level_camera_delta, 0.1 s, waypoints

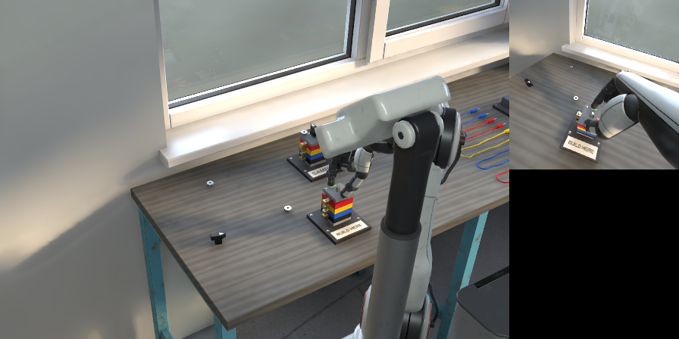R 219 1009 1322, -34 92 -19, -51 -2 86, 18, tips 21 40 177, 21 95 178, 9 64 89, -14 61 79, -31 60 72. Base. Camera 1128, 0 59 81, 100 0 0

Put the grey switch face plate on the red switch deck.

R500504500501500500484t501511497i501488497m500500500r500500500l501499501 B500501500
